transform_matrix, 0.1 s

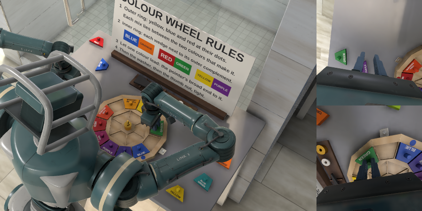R 392 -110 51, 5 -7 -100, -100 -5 -5, 12. L 335 268 60, 0 0 -100, 17 -99 0, 27. Base. Camera -296 -528 1401, 47 28 -83, 56 -83 4
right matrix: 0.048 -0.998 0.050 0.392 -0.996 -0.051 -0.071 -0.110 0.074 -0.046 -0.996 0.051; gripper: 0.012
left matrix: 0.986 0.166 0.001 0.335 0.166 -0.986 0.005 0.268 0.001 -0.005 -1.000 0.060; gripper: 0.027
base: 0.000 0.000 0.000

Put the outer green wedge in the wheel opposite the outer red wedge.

right matrix: 0.048 -0.998 0.049 0.392 -0.996 -0.052 -0.071 -0.110 0.074 -0.046 -0.996 0.044; gripper: 0.008
left matrix: 0.986 0.167 0.001 0.335 0.167 -0.986 0.005 0.268 0.001 -0.005 -1.000 0.060
